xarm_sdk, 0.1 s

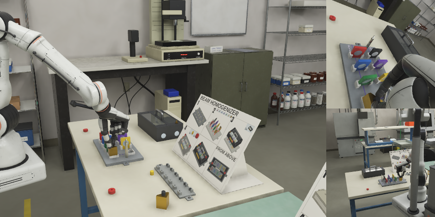R 464 -143 81, 0 0 -100, 86 50 0, 0, tips 21 52 176, 23 82 177, 10 64 89, -15 61 79, -31 59 73. Camera -135 -1315 625, 58 76 -29, 80 -60 0
arm.set_servo_cartesian([464.1, -143.2, 80.9, 179.8, 0.1, 120.3])
arm.set_gripper_position(0)
arm.move_thumb(21.3, 51.8, 176.3)
arm.move_index(22.6, 81.9, 177.4)
arm.move_middle(9.6, 63.8, 88.8)
arm.move_ring(-14.8, 61.0, 79.5)
arm.move_little(-31.1, 59.2, 72.5)

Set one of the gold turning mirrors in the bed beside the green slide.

arm.set_servo_cartesian([465.1, -142.4, 79.4, 180.7, 0.6, 120.1])
arm.set_gripper_position(1)
arm.move_thumb(22.1, 62.2, 172.8)
arm.move_index(24.3, 72.2, 174.2)
arm.move_middle(9.5, 63.7, 88.6)
arm.move_ring(-14.7, 60.9, 79.2)
arm.move_little(-30.4, 59.1, 72.6)
